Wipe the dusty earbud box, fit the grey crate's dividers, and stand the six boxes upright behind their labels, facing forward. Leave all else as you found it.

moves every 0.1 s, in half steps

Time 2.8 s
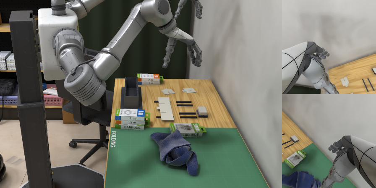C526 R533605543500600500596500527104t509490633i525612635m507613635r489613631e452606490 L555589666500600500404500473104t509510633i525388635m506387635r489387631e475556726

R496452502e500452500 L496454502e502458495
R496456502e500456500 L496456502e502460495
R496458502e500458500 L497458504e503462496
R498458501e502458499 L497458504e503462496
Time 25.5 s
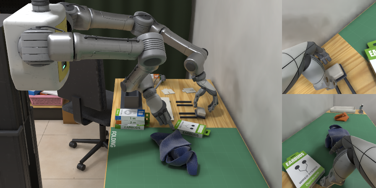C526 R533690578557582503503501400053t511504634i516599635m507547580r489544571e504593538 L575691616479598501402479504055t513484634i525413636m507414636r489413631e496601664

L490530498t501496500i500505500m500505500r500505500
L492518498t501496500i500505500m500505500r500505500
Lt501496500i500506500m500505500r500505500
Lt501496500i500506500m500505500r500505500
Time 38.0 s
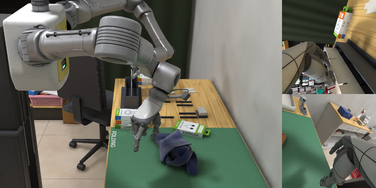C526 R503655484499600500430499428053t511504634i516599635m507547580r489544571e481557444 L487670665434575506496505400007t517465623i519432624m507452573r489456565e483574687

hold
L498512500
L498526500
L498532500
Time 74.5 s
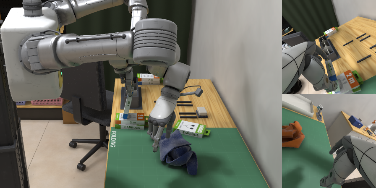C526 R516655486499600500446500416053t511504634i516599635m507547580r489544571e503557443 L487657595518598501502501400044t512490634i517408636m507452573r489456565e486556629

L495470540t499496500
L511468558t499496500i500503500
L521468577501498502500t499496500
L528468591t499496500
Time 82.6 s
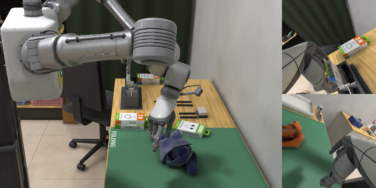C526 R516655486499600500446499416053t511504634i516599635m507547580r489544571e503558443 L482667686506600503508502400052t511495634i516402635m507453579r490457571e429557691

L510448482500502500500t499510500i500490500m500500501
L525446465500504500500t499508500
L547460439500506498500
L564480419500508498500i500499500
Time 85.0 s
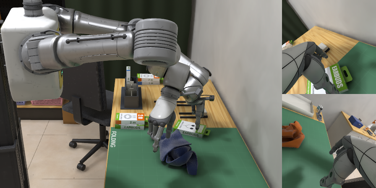C526 R517655486500600500446500416053t511504634i516599635m507547580r489544571e503557443 L568690579515599496471501404068t509506634i516392635m507453580r489457571e492598603

L519514482
hold
hold
L499498506
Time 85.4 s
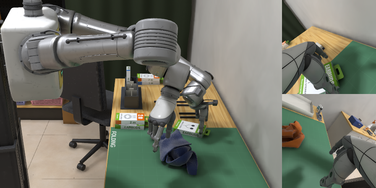C526 R516655486500600500446500416053t511504634i516599635m507547580r489544571e503557443 L570692577516599496470501405068t509506634i516392635m507453580r489457571e491601598

hold
hold
hold
hold
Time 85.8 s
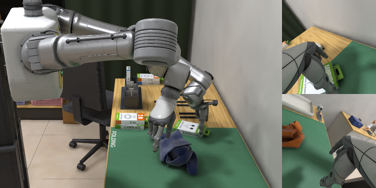C526 R517655486499600500446500416053t511504634i516599635m507547580r489544571e503557443 L571692577517599496470502405068t509506634i516392635m507453580r489457571e491601598

L497496505
hold
hold
hold
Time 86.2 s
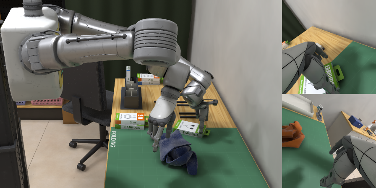C526 R516655486499600500446500416053t511504634i516599635m507547580r489544571e503557443 L571692577517599496470502405068t509506634i516392635m507453580r489457571e491601598

L495512503t501497500i500503500
L495526503t501496500i500505500
L496532501i500504500
L496528501t501497500i500504500
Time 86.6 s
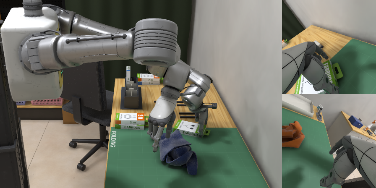C526 R516655486499600500446500416053t511504634i516599635m507547580r489544571e503557443 L571697577516599496470501405061t510502634i516397636m507453580r489457571e490605596

L495516503t501496500i500504500
Li500504500
Lt501496500i500504500
Lt500499500i500501500
Lt500495501i500505501m500500498r500499499
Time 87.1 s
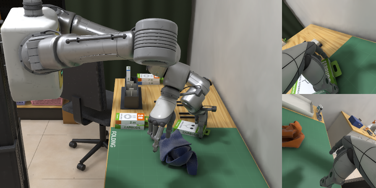C526 R516655486499600500446500416053t511504634i516599635m507547580r489544571e503557443 L571699577517599496470502405056t510499634i516401635m507453580r489457571e490607595

Lt500495501m500500496r500500497
L496496501t500494500i500506500r500500497
L496488501t500495500i500505500m500500497r500500497
L493476503t500495500i500504500m500500497r500499497
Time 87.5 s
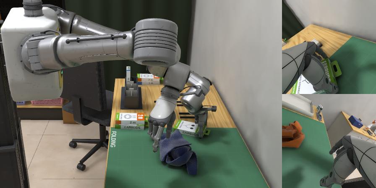C526 R517655486499600500446500416053t511504634i516599635m507547580r489544571e503557443 L571698577517599496470502405055t511498634i516402636m507453576r489457567e490606596

L488458505t500496500m500500497
L484440507t500496500
L477426509t500496500
L469420511t500496501
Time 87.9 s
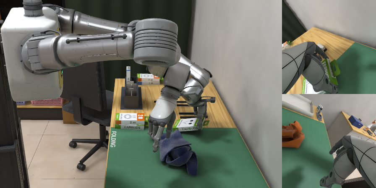C526 R517655486499600500446499416053t511504634i516599635m507547580r489544571e503557443 L568687578517598496470502405055t511499634i516402636m507453573r489456565e492595604

L461422516t500496501
L459432517t500496500i500503500
L457444517
L459456517
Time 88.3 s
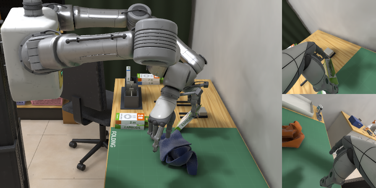C526 R516655486499600500446499416053t511504634i516599635m507547580r489544571e503557443 L560673581518598496469502405055t511498634i516401635m507453573r489456565e493581615

L463462518500500500500
L466464521
L465460533498496500500
L464454547499492498500
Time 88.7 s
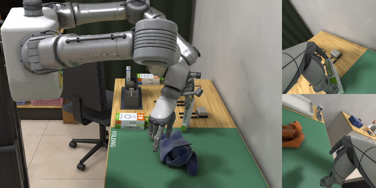C526 R517655486499600500446500416053t511504634i516599635m507547580r489544571e503557443 L553665586519598496470502405055t511498633i516401635m507453573r489456565e491572623

L458454564499492496500
L451458577497490495500
L447464584497488493500e466458574
L443472591497486493500t499496501m500500501e462462573
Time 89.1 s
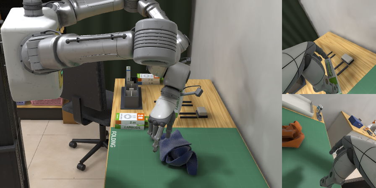C526 R516655486499600500446499416053t511504634i516599635m507547580r489544571e503557443 L544656601524597496477501403055t511498633i516401635m507453573r489456565e485562638

L441478595497486493500
L441482595499486494500
L441484595499486494500t500494500i500506500
L441484595498486491500t499494500
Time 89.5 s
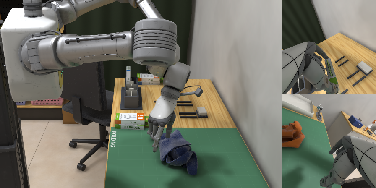C526 R516655486499600500446500416053t511504634i516599635m507547580r489544571e503558443 L532652621530595497487501401055t511498634i516401635m507453574r489456565e474556655

L441484595500486492500t499494500
L439484594499486494500t499495500i500505501
L441484593500486492500t499495500
L441486593500488492500t499495501
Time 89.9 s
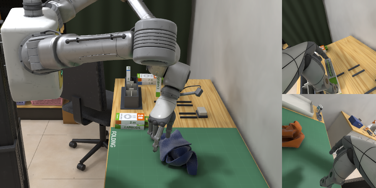C526 R516655486499600500446500416053t511504634i516599635m507547580r489544571e503558443 L519649642536593499497500400055t511498634i516402635m507453574r489456565e459552671

L441486591500488492500t499494500e425488556
L439486586500486492500t499494500e424488550
L437488576501488494500t499494500
L434492562501490496500t499495500
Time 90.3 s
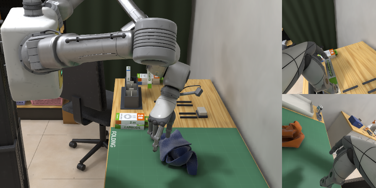C526 R516655486499600500446499416053t511504634i516599635m507547580r489544571e503557443 L507646660542591502505500400055t511498634i516402636m507453574r489456565e442550683

L431494541501494496500t499495500
L427496522500496498500t499495500
L430498508t499495500
L438498500t499495500
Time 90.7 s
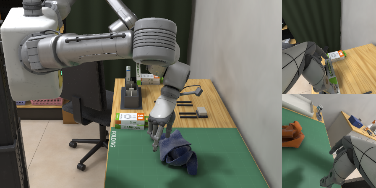C526 R516655486499600500446499416053t511504634i516599635m507547580r489544571e503557443 L492646667544590503509499400055t511498633i516402636m507453574r489456565e428550690

L455498498t499494500
L474500498t499494501
L488500497t499495501
Lt499495500
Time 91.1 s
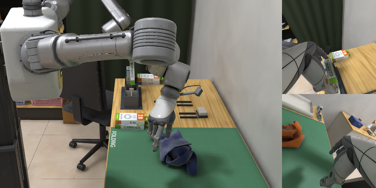C526 R516655486500600500446499416053t511504634i516599635m507547580r489544571e503558443 L486646666543590503509500400055t511498634i516402636m507453574r489456565e423550691

Lt499495500
Lt499495500
L496498499t499494500
Lt499494500i501505500
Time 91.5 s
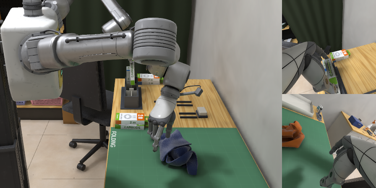C526 R516655486499600500446499416053t511504634i516599635m507547580r489544571e503557443 L486646666543590504509500400055t511498633i516402636m507453574r489456565e423550691

Lt499495500
L497500497t498495501
Lt499495501e510496494
L499498498t499494501
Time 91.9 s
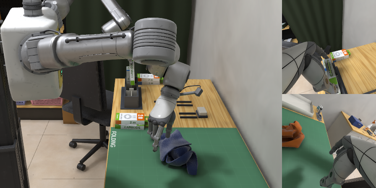C526 R516655486500600500446499416053t511504634i516599635m507547580r489544571e503558443 L485646666543590504509500400055t511499634i517402635m507453574r489456565e424550691

Lt499494500
Lt499494500
L496498499500500502500t499494500
L497498497501500506500t499495500
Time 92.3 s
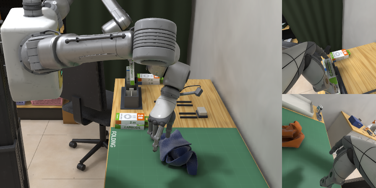C526 R516655486500600500446499416053t511504634i516599635m507547580r489544571e503558443 L485646666543590503509500400055t511498634i517402635m507453574r489456565e424550691

L499498498499498512500t499495501
L499498498498498518500t499495501
L497498497497498520500t499494501
L497498497498498516500t499494500
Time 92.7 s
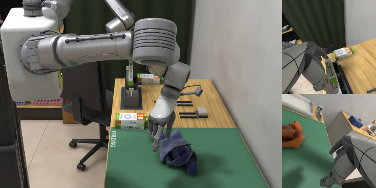C526 R516655486500600500446499416053t511504634i516599635m507547580r489544571e503558443 L485646666532595503510500401055t511498634i517402635m507453574r489456565e426548689

L497498497500498510500t499494500
L498498500499500504500t499495500
L498498500t499495500
Lt499495500
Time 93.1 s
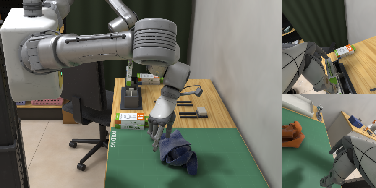C526 R516655486499600500446499416053t511504634i516599635m507547580r489544571e503558443 L484646666527596502511499401055t511498634i517402635m507453574r489456565e427548689

Lt499494500
L498502500t499494500
L496508499t499495501
L496512499t499495501
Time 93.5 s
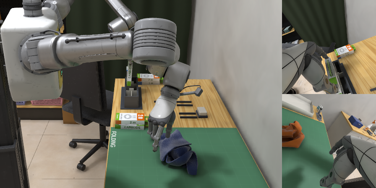C526 R516655486500600500446499416053t511504634i516599635m507547580r489544571e503558443 L484647666527596502511499401055t511498634i517402635m507453574r489456565e427549689

L500516500t499494501i499505501
L504516499t499494500
L508514500t500495500
L508514500t499495500
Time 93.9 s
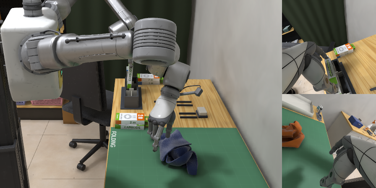C526 R516655486500600500446499416053t511504634i516599635m507547580r489544571e503558443 L486651666527596502511499401055t511498634i516401636m507453574r489456565e430551689

L504516499t499495500
L500516498t499495500i501505500
L498512500t499495500
L496508499t499495500
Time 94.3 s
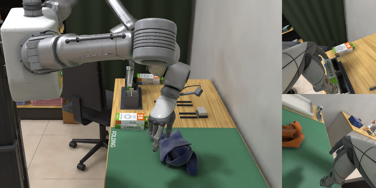C526 R516655486500600500446499416053t511504634i516599635m507547580r489544571e503558443 L486655666527596502511499401055t511498634i517402635m507453574r489456565e433553688

Lt499494500
Lt499494500
Lt499495500
Lt499495501
Lt499495501
Lt499494501
L500498500t499494500
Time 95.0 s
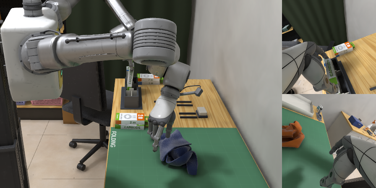C526 R516655486500600500446499416053t511504634i516599635m507547580r489544571e503558443 L486655666527596502511499401055t511498634i517402635m507453574r489456565e433553688

Lt499495500
Lt499495500
Lt499495500
Lt499495500
Lt499495500
L495504497501500502500t499495500
L492512498501500506500t500494501
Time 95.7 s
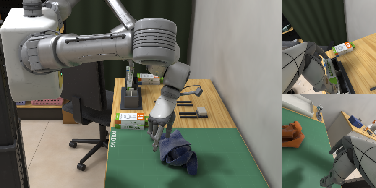C526 R516655486500600500446499416053t511504634i516599635m507547580r489544571e503558443 L486656666527596503511500401055t511498634i517402635m507453574r489456565e434553688

L488520497501500513500t500494501e525506491
L486526497502500519500t500495501e534508487
L487528493503500521500t500495500e543512483
L490528491505500522500t500495500
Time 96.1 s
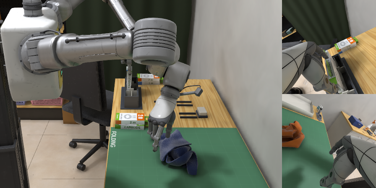C526 R516655486500600500446499416053t511504634i516599635m507547580r489544571e503558443 L484661665515599504511502401055t511498634i517402635m507453574r489456565e440555686

L494526490507500516500t500495500
L498522491505500512500t500495500
L497518495t500495500
L496512499501500502500t500495501
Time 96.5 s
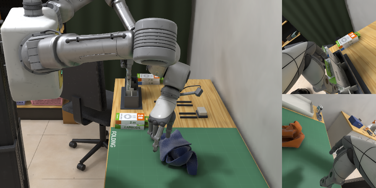C526 R517655486499600500446499416053t511504634i516599635m507547580r489544571e503557443 L483667664505600508510507401055t511498634i517401635m507453574r489456565e447559683

Lt500495501
L498500500t500495501
Lt500494500
Lt500495500
Lt500496500i500504500
Lt500499500i500501500
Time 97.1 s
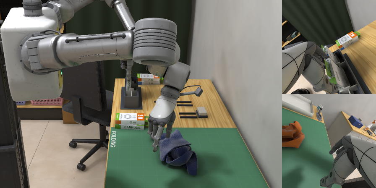C526 R516655486499600500446499416053t511504634i516599635m507547580r489544571e503557443 L483668664505600508510507401056t511499634i517401635m507453574r489456565e448559683

Lt500500501i500499500
Lt500501500
Lt500501500i500499500
Lt500501500i500499500
Lt500502500i500497500
hold
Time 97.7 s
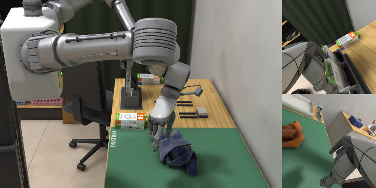C526 R516655486499600500446499416053t511504634i516599635m507547580r489544571e503557443 L483668664505600508510507401059t510501634i517398635m507453574r489456565e448559683

Lt500500501
Lt500499500
hold
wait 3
L498478500i499501500m500500506r500501506
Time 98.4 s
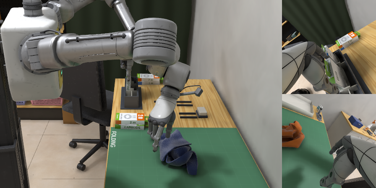C526 R516655486499600500446499416053t511504634i516599635m507547580r489544571e503557443 L483667664505600508510507401059t510500634i517398635m507453574r489456565e448559683

L499458496t500496501i499506501r500501505
L504444476t500490501i500512501m500500501r500500501
L509440453499500498500t500485501i501516501m500500496r500500497
L520454423499500496500t499504499i500495499m500500502r500500502e544478461
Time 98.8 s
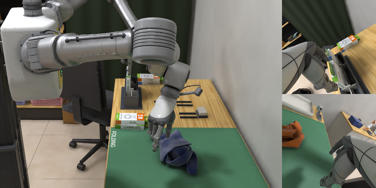C526 R516655487500600500446499416053t511504634i516599635m507547580r489544571e503557443 L484657659506600507510507401043t512491635i517410636m507453577r490456568e447553682

L526478397499502496500t499507499i500490499e578494438
L532506382499502496500t499508499
L532530382497502493500i500497500
L529552388496502493500
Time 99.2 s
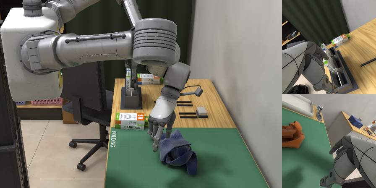C526 R517655486499600500446499416053t511504634i516599635m507547580r489544571e503558443 L491657635510599507509506401055t511498634i517400635m507453581r489457571e465556667

L527564393495502495500
L526570397497502495500
L524574397497502493500
L525574395496502493500e556576404
